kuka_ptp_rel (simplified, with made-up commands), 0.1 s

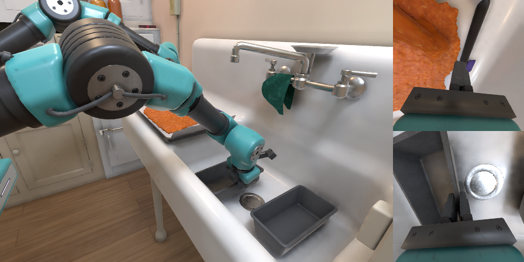R joints -5 67 67 -13 33 7, 821 -145 759, 24 24 -94, 11 -97 -22, 9. L joints 2 49 74 -41 38 -58, 832 358 951, 40 11 -91, 90 14 41, 0. Camera 445 -546 1203, 41 80 -44, 89 -45 1

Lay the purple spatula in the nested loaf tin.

R: PTP_REL {A1 -0.06, A2 -0.56, A3 0.11, A4 0.11, A5 0.44, A6 -0.08}
R: GRIP(0.0)
L: PTP_REL {A1 -0.09, A2 0.21, A3 -0.22, A4 -0.50, A5 -0.10, A6 -0.98}
L: GRIP(0.4)
